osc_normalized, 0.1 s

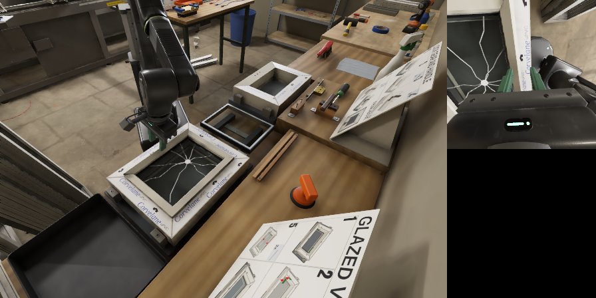R 430 -59 970, -22 -13 -97, -84 -48 26, 36. Base. Camera 956 -68 1458, -63 28 -72, 38 93 4

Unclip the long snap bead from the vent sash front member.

[0.032, 0.018, -0.010, -0.048, 0.092, 0.000, 0.35, 0.000, 0.000, 0.000]
